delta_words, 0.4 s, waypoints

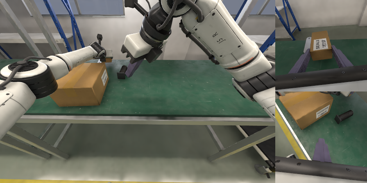R -33 191 324, -40 84 37, 68 0 73, 0. L -249 281 721, -14 49 86, 99 0 16, 73. Camera 359, 0 67 75, 100 0 0

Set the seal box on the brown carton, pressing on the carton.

R right 0 L left 15 down 18 away 7 tipnear 1 cw 3 close 9
